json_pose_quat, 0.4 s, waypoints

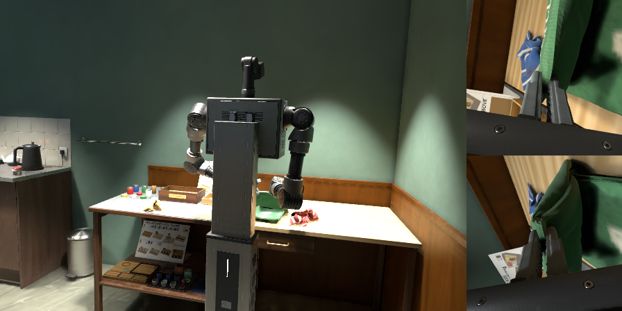R 521 -95 957, 85 12 -51, -51 -1 -86, 7. L 519 46 957, 81 -32 -49, -52 0 -86, 8. Base. Camera -1461 -421 1423, 95 30 -12, 31 -95 3
{"right": {"position": [0.521, -0.095, 0.957], "rotation": [0.382, -0.638, 0.591, -0.314], "gripper": 0.007}, "left": {"position": [0.519, 0.046, 0.957], "rotation": [0.243, -0.552, 0.662, -0.444], "gripper": 0.008}, "base": [0.000, 0.000, 0.000]}

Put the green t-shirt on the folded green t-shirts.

{"right": {"position": [0.454, -0.096, 0.896], "rotation": [0.403, -0.625, 0.580, -0.333], "gripper": 0.004}, "left": {"position": [0.453, 0.044, 0.896], "rotation": [0.264, -0.539, 0.654, -0.461], "gripper": 0.007}}
